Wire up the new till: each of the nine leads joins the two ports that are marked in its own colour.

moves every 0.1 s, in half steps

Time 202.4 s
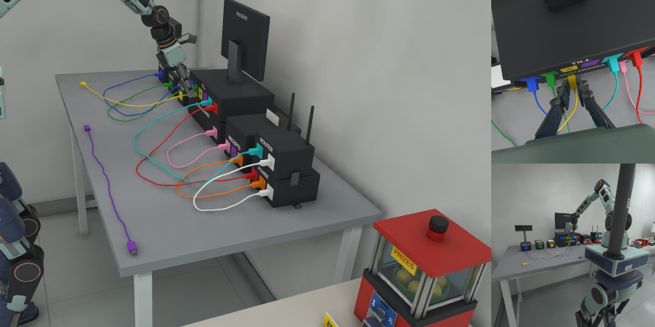C527 R465644658538590519542501409017e381530600

R514500507
R515500505
R517500506501500498500
hold
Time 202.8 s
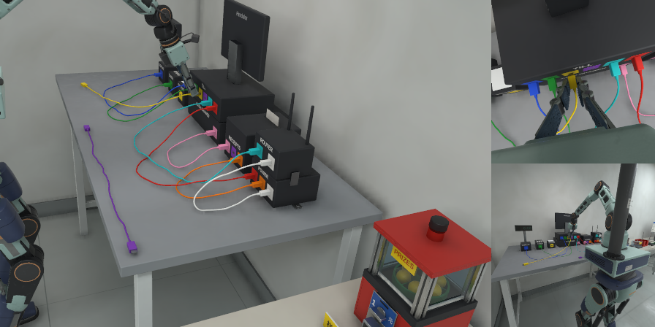C527 R467644659538590519542501409017e383532601

R513502505
hold
hold
R521500508501500496500
R527500512502500494500
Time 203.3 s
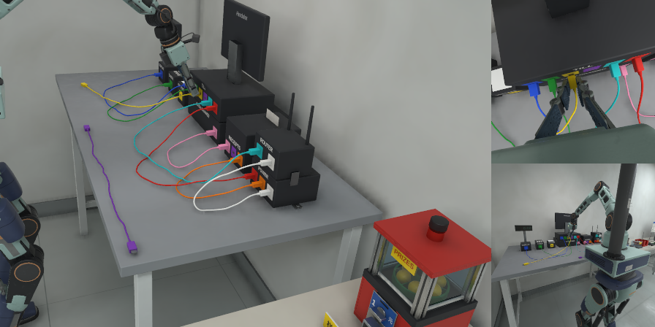C527 R467644659538591519542501409017e383533601

R527502512505502493500
R519502507
R509500503501500496500
R500500500500500500500
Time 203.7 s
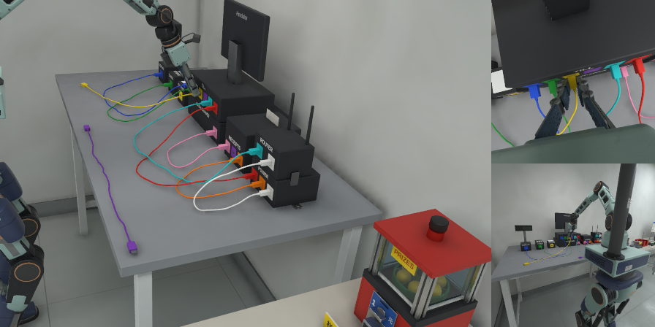C527 R468644660539590519542501409017e383533601

R498500499
R498500499500500500500
hold
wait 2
R498500499499500502511
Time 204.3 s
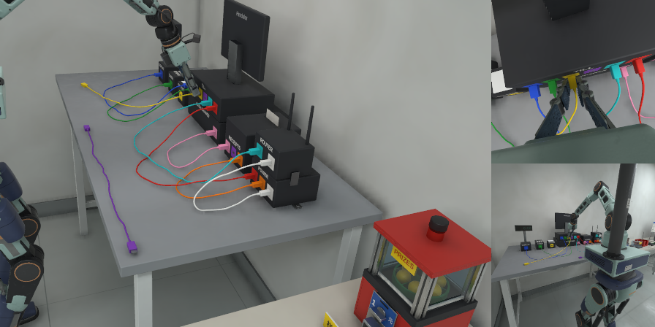C527 R468644660539590519542501409017e383532601

hold
hold
hold
R498496499
